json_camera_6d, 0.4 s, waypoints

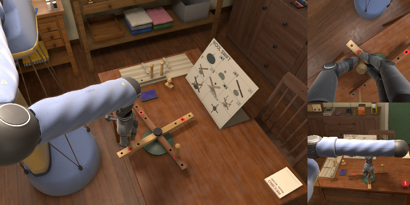R -111 161 1150, 0 61 79, 26 -76 59, 3, tips 0 -13 176, 15 12 178, -15 12 178. Base. Camera 1917, 1 -64 -77
{"arm": {"position": [-0.111, 0.161, 1.150], "rotation": [-0.965, -0.209, 0.157, 0.261, -0.762, 0.592], "gripper": 0.003, "thumb": [0.000, -0.013, 0.176], "index": [0.015, 0.012, 0.178], "middle": [-0.015, 0.012, 0.178]}, "base": [0.000, 0.000, 0.000]}

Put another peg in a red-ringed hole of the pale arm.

{"arm": {"position": [-0.111, 0.168, 1.159], "rotation": [-0.965, -0.209, 0.157, 0.262, -0.763, 0.591], "gripper": 0.000, "thumb": [0.000, -0.006, 0.173], "index": [0.015, 0.008, 0.176], "middle": [-0.015, 0.008, 0.176]}, "base": [0.000, 0.000, 0.000]}
